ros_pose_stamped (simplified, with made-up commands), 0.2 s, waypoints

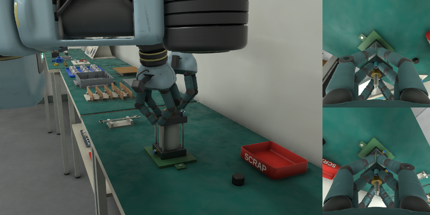R 369 -67 126, 15 16 -98, -70 72 1, 2, tips 19 -10 129, 19 8 129, -19 12 131, -19 -11 130. L 448 12 126, -15 -15 -98, 70 -72 0, 3, tips 18 10 131, 19 -9 131, -19 -12 132, -19 12 131. Base. Camera 120 -714 359, 35 89 -29, 93 -36 -1
right_pose: {position: {x: 0.3685, y: -0.0673, z: 0.1264}, orientation: {x: -0.373, y: 0.921, z: 0.045, w: 0.101}}
right_gripper: {position: 0.0021}
right_thumb: {thumb_x: 0.0186, thumb_y: -0.0101, thumb_z: 0.1295}
right_index: {index_x: 0.0186, index_y: 0.0082, index_z: 0.1287}
right_middle: {middle_x: -0.0186, middle_y: 0.0117, middle_z: 0.1309}
right_ring: {ring_x: -0.0186, ring_y: -0.0114, ring_z: 0.1304}
left_pose: {position: {x: 0.4482, y: 0.0120, z: 0.1263}, orientation: {x: 0.921, y: 0.374, z: -0.100, w: 0.040}}
left_gripper: {position: 0.0031}
left_thumb: {thumb_x: 0.0185, thumb_y: 0.0098, thumb_z: 0.1311}
left_index: {index_x: 0.0186, index_y: -0.0094, index_z: 0.1308}
left_middle: {middle_x: -0.0186, middle_y: -0.0117, middle_z: 0.1316}
left_ring: {ring_x: -0.0186, ring_y: 0.0121, ring_z: 0.1314}
base: {forward: 0.0000, left: 0.0000, turn_left: 0.000}

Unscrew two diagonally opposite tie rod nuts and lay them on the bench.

right_pose: {position: {x: 0.3788, y: -0.0730, z: 0.1269}, orientation: {x: -0.646, y: 0.754, z: 0.075, w: 0.087}}
right_gripper: {position: 0.0000}
right_thumb: {thumb_x: 0.0186, thumb_y: -0.0051, thumb_z: 0.1265}
right_index: {index_x: 0.0186, index_y: 0.0002, index_z: 0.1247}
right_middle: {middle_x: -0.0186, middle_y: -0.0023, middle_z: 0.1239}
right_ring: {ring_x: -0.0186, ring_y: 0.0016, ring_z: 0.1244}
left_pose: {position: {x: 0.4370, y: 0.0184, z: 0.1268}, orientation: {x: 0.752, y: 0.650, z: -0.088, w: 0.070}}
left_index: {index_x: 0.0186, index_y: -0.0097, index_z: 0.1311}
left_middle: {middle_x: -0.0186, middle_y: -0.0085, middle_z: 0.1305}
left_ring: {ring_x: -0.0186, ring_y: 0.0084, ring_z: 0.1305}
